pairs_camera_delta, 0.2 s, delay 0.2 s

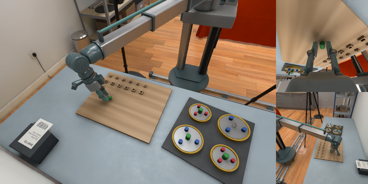R -164 20 784, 32 60 73, -13 -74 66, 27. Base. Camera 633, -7 -66 -75

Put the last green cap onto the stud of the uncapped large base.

position x=+1 y=+9 z=+10 rotation rx=+0.1 ry=+0.1 rz=+0.1 | base forward=+0 left=+0 turn_left=+0.0
